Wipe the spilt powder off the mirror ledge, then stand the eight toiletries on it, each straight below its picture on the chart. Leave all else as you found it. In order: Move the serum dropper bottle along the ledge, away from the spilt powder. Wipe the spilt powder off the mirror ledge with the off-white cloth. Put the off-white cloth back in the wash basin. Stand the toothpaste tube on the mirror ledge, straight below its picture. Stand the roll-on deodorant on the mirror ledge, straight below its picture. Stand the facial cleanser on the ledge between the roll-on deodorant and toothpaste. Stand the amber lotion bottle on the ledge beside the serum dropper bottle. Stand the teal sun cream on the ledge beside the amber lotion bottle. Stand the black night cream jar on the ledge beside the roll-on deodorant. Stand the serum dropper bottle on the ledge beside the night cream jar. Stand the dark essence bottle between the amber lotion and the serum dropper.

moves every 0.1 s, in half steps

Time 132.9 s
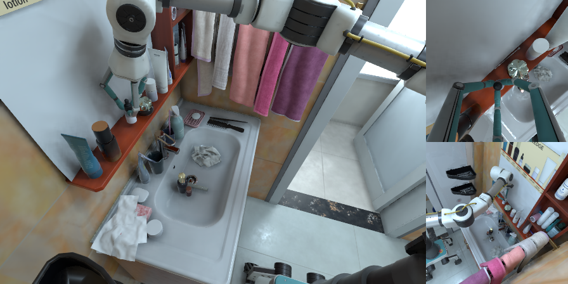C548 R446601368472594518596528503016t500488699i514508700m488508699e554539376

R502524501
R501522498
hold
R502506497500500500500t500509497i485492494m513494495
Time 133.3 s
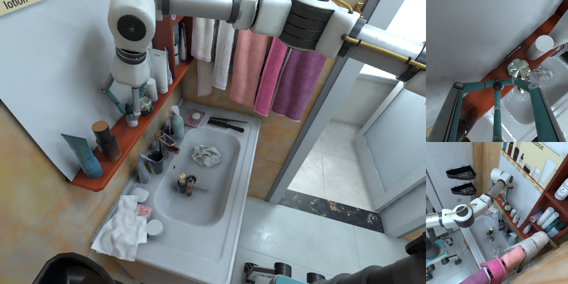C548 R446605369472594519596528503016t500488699i514508700m488508699e554541376

Rt500503499i495497499m504498499
R502500497t500499500i501500500m499500500
Rt500499500i501501500m499501500
Rt500499500i501501500m499501500
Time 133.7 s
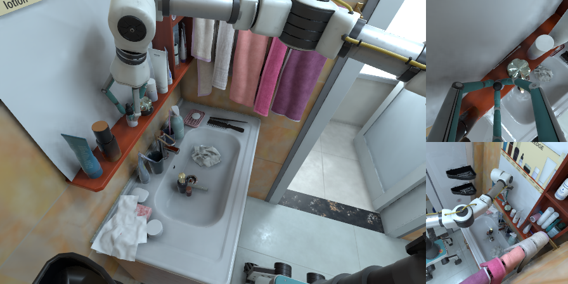C548 R446605369472594518596528503020t500486699i516509700m486509699e554541376

Rt500498500i502501500m498501500
Rt500493500i504503500m495503500
Rt500492500i504503500m495503500
Rm496501500
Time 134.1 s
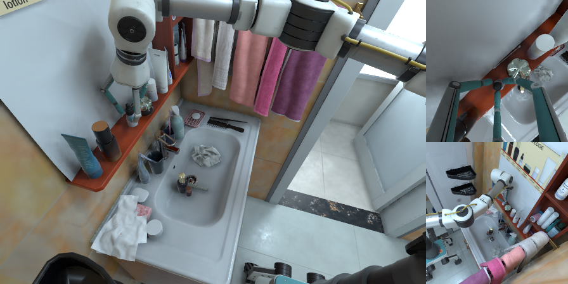C548 R446605369472594518596528503031t500479699i520512700m482512699e554541376

hold
Rt500499500i500500499
hold
R502494497
hold
R502494497
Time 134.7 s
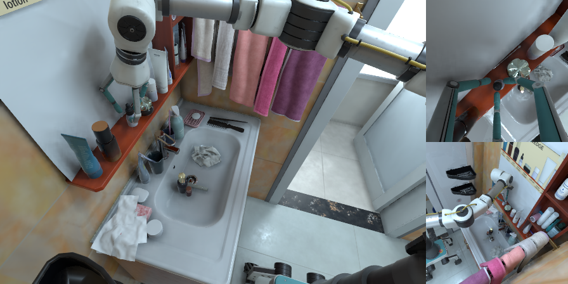C548 R446605369472594518596528503034t500477699i520512699m480511699e554541376

R502494497
R502494497
R502494497
R502494497
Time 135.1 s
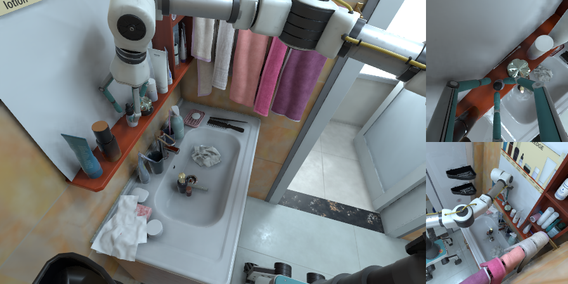C548 R446604369472594518596528503034t500477699i520512699m480511699e554540376

hold
hold
hold
R510470493
R518446489
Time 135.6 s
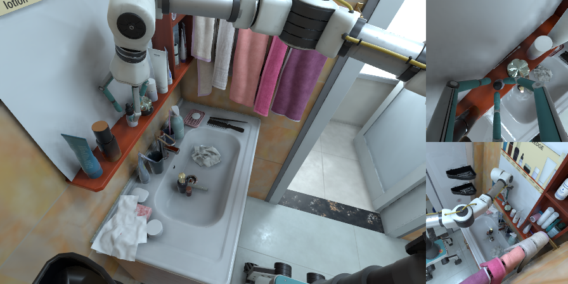C548 R447603369472594518596528503034t500477699i520512699m480511699e554540376

R523428485
R527430483t500497500i503501500m497502500
R534456478500496500500t500495500i504502500m496503500
R541488471502492501500
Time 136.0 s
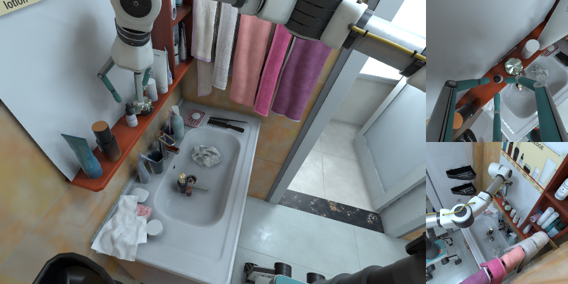C548 R451593366472594518596528504041t500473699i523514699m477514699e556535378

R559534464506484502500
R574570463508478503500
R581602470509470504500
R581618480509468504500e565548567
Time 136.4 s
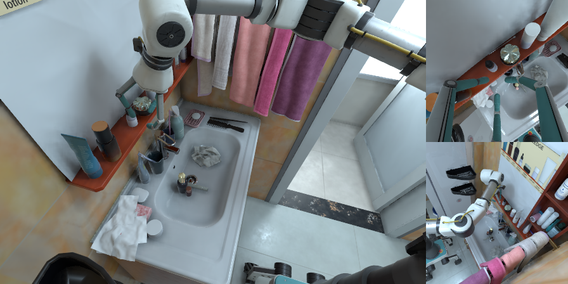C548 R459602362468593519594529514043t500472699i524514699m476514699e563539387

R575628493511466505500
R568634503511466505500
R561636512512466504500
R556640519512468504500
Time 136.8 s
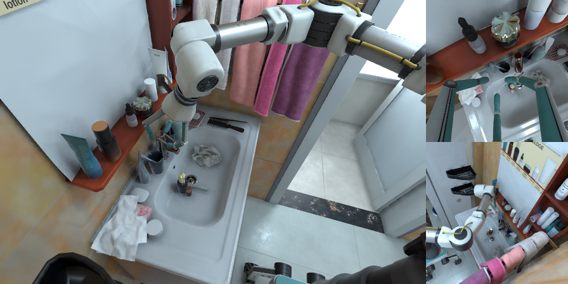C548 R470625362461590518588531535043t500472699i524514699m476514699e572547395

R552638523514468505500
R551640525514468505500
R551640522514470505500
R550640519514472505500e539550518
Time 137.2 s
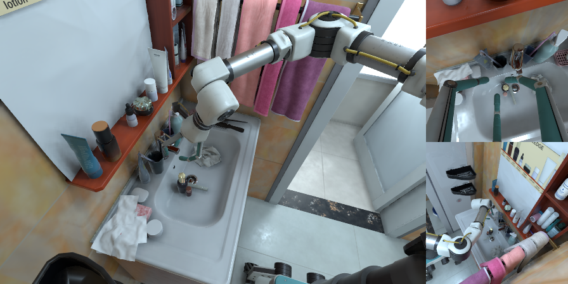C548 R478647367456588518580530552043t500472699i524514699m476514699e580556400

R549640518514474505500
R548638516512476504500
R547632514512478504500
R543620512509482504500
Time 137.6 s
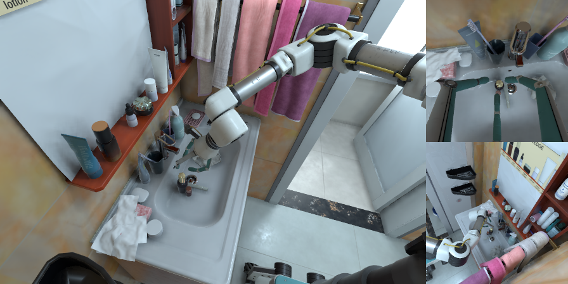C548 R484669369452586518572527563043t500472699i524514699m476514699e584564402

R537598510508486503500
R528574509
R516544505
hold
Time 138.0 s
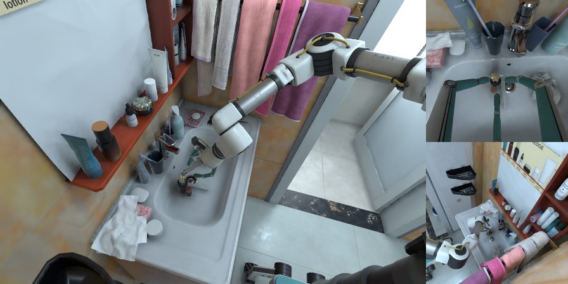C548 R488680371450585518569526567043t500472699i524514699m476514699e586570402

R504506498
hold
hold
hold
R491518496
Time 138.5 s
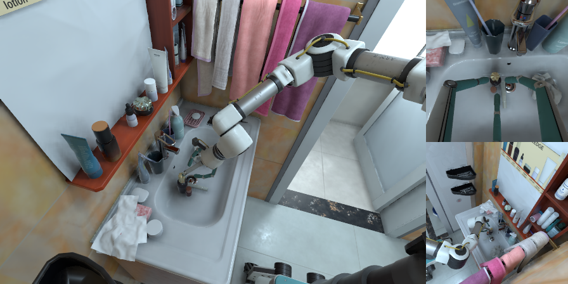C548 R489681371450585518569526567043t500472699i524514699m476514699e586571401

R478538496e477520481
R470552498e464524471
R464556501e465526470
R469550505
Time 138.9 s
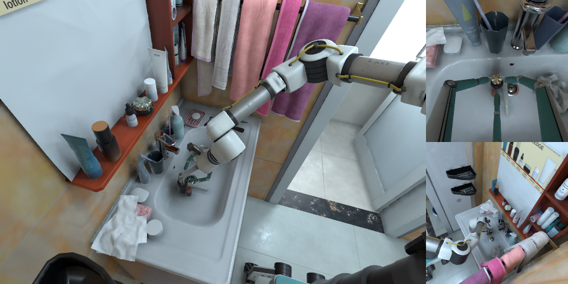C548 R484689371450585518569526567043t500472699i524514699m476514699e582574398

R474542505
R485528504
hold
hold
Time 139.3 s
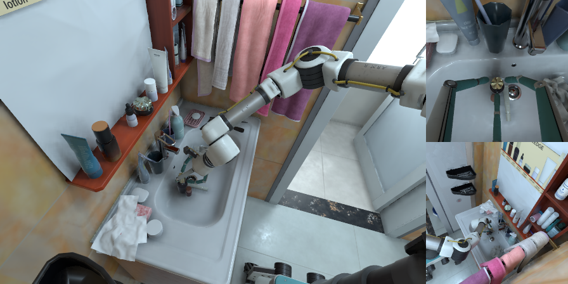C548 R481694372450585518569526567043t500472699i524514699m476514699e579577395

Rt500503500i498499500m501499500
Rt500505500i497498500m503498500
Rt500505500i497498500
Rt500505500i497498500m503498500
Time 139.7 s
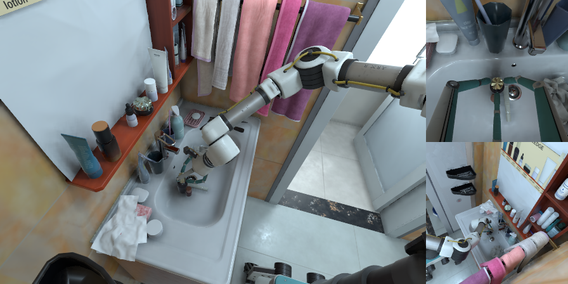C548 R481694372450585518569526567035t500477699i521512699m479512699e579577395

Rt500505500i497498500m503498500
Rt500505500i497498500m503498500
Rt500501500i497498500m503498500
Rt500499500i501500500m503498500
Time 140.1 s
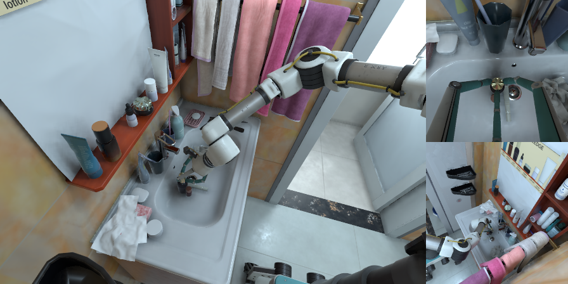C548 R481694372450585518569526567028t500480700i519511699m483510699e579577395

Rm503498501
Rm503498501
Rt500501500m501500500
Rt500506498i493496498m506497497
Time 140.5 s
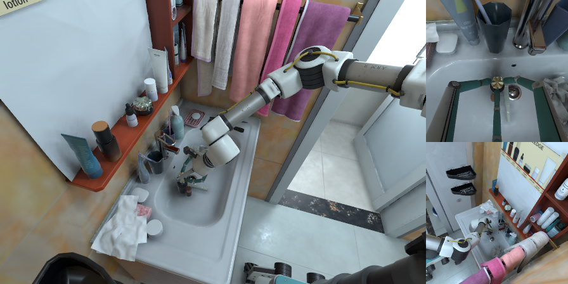C548 R481694372450585518569526567028t500479700i520511699m485509700e579577395

Rt500509497i489494497m509495496
Ri489494497m509494497
Rt500509497i488493496m510494496
Rt500511497i487491495m512493495
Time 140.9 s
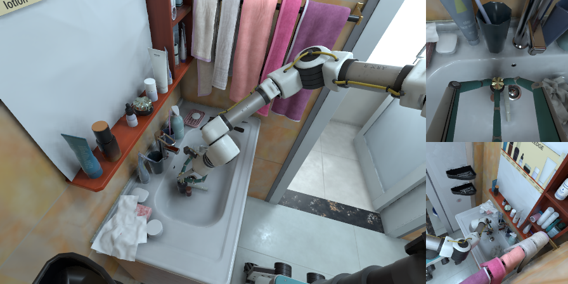C548 R481694372450585518569526567024t500482699i518511699m486508698e579577395

hold
Rt500510497m512493496
Ri487490495
hold
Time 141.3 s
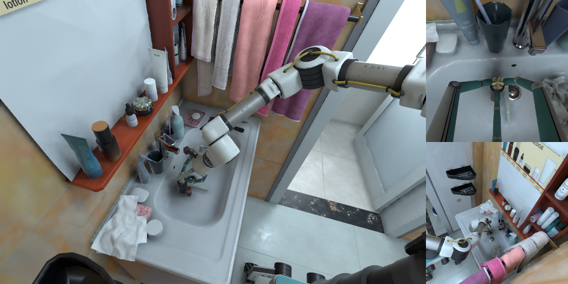C548 R481694372450585518569526567024t500482699i518511699m487508698e579577395

hold
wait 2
R500494497
hold
hold
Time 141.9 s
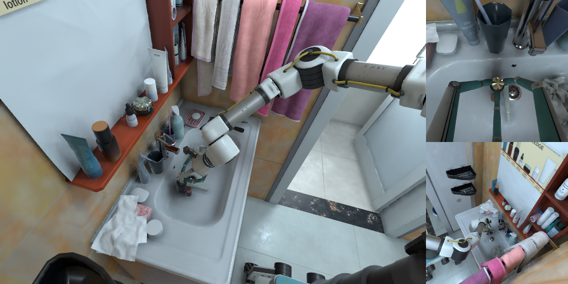C548 R481694372450585518569526567024t500482699i518511699m487508698e579577395

hold
hold
hold
Ri487489495m511494496
hold
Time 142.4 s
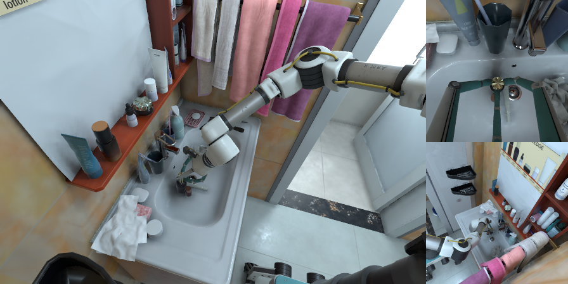C548 R481694372450585518569526567024t500482699i518511699m487508698e579577395

R501482498
R500458497500498500500
R495424496
R493396492500496500500
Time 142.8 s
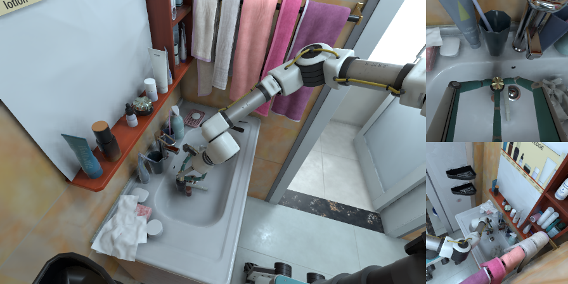C548 R480691372450585517569526568024t500482699i518511699m487508698e580575396

R492374487500496497500
R491360481500496497500t500512496i485487494m513493495e511430525
R492350474500494497500t500513496i483486493m515492494e511428523
R494346471501494496500t500515495i481485492m517490493e510428520
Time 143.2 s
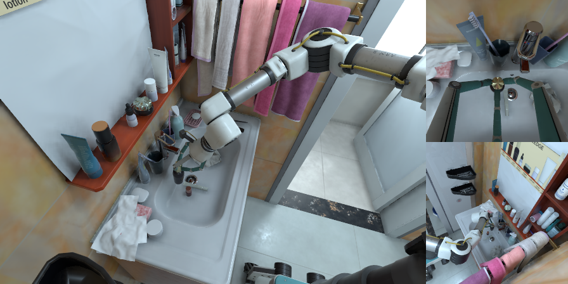C548 R479672371451585516568526569023t500482698i518510699m487508698e582565400

R496346465499494494500e508430516
R497346463499494494500i480485492m516491494e506434512
R498346462m515491494e502436507
R498346459499494494500e502436507
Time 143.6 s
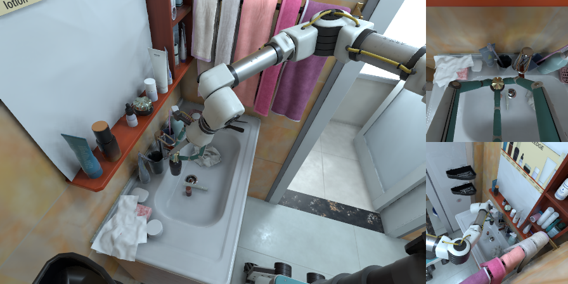C548 R478646365452587514566525571023t500482698i518510699m488508698e582554402

R496346458e496438499
R492346460498494496500e495438496
R488346459498494496500
R483346463499492494500
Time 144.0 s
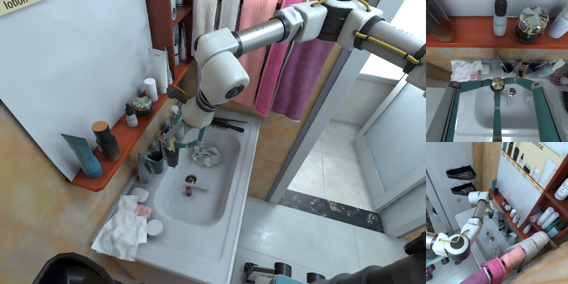C548 R477626360454588512565524573023t500482698i518510699m488508698e581544402

R473346465
R462350470501494496500
R445358477500494497500
R427366484498494496500
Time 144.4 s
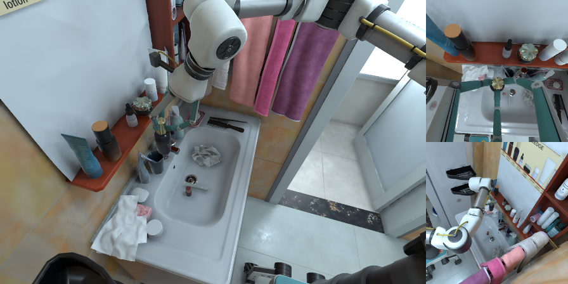C548 R472602355455589511563522575023t500482698i518510699m488508698e576535397

R411384489498494496500
R399408493500494497500
R403438493
R416464496500496500500e446486445
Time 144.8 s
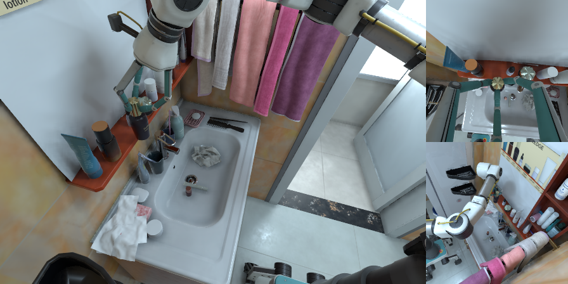C548 R457585354458590508560522577023t500482698i518510699m488508698e566530388

R442480497e461494462
R470490498
hold
R498496499
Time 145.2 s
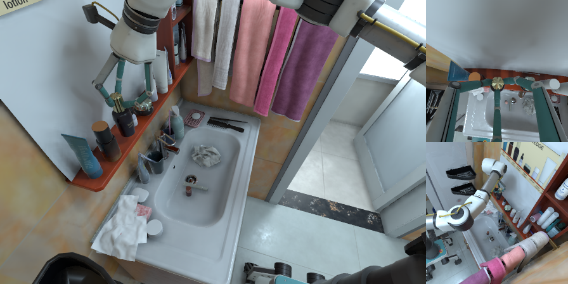C548 R449583354458590507560522577023t500482698i518510699m488508698e561529383

hold
hold
Ri480484491m514490495
hold
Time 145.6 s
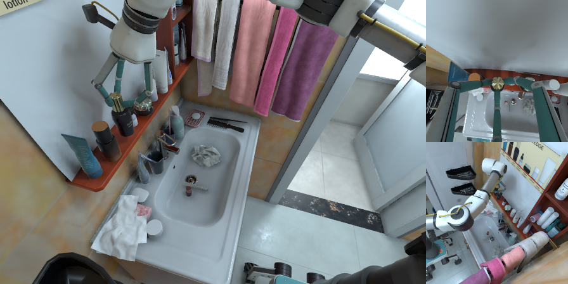C548 R449583354457590507560522577023t500482698i518510699m488508698e561529383

R492500497502500501500
R477504501502500504500
R469512502
R472520501502500504500
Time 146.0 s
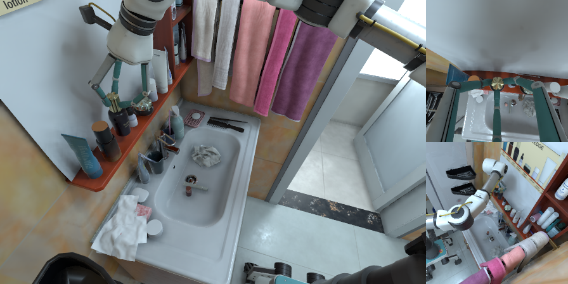C548 R446583354456590508559522577023t500482698i518510699m488507699e560530382

R481526499
R493528500
R500526497
R501522496
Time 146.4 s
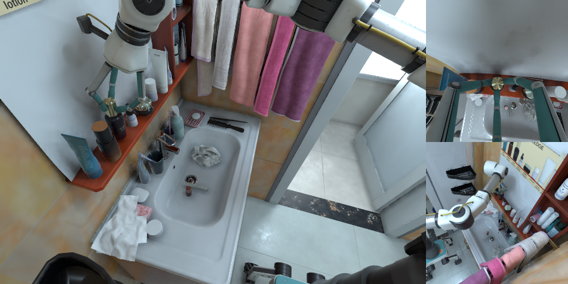C548 R443588355455589508559522578023t500482698i518510699m488507699e559532381

R502516497
R502508497t500514496i482484492m514492494
Rt500507498i491492496m507496497
R502500497t500501500i500501500m499500500
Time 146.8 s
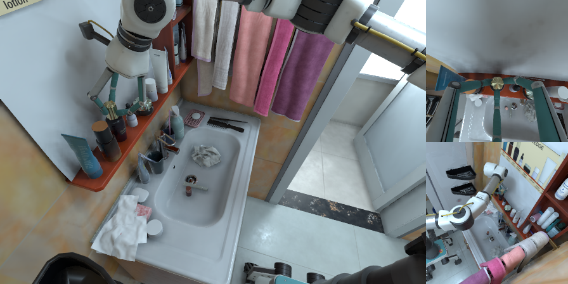C548 R443590355455589508559522578023t500481699i519510699m488507699e559533381

Rt500499500i500501500m499501500
R502498497t500499500i501501500m498501500
R502496497t500498500i501501500m498501500
R502494497t500497500i502501500m497502500
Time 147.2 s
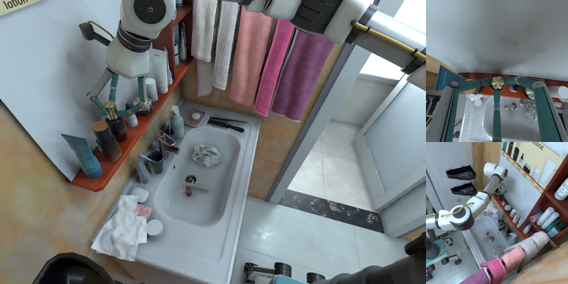C548 R443590355455589508559522578028t500479699i521512699m486508699e559533381

R501492498t500494500i504503500m491505500
R501492498
R502492497i501501500
R502492497i499500501
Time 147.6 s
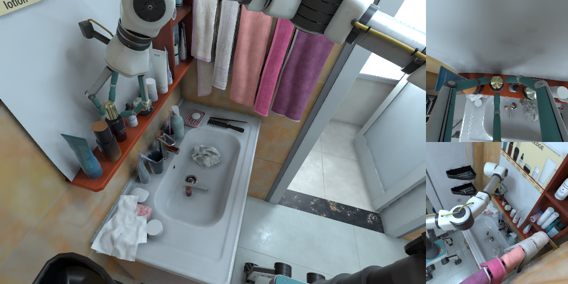C548 R443590355455589508559522578042t500473699i524514699m477513699e559533381

hold
hold
Rt500500501m500500501
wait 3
R505494496
R514476495
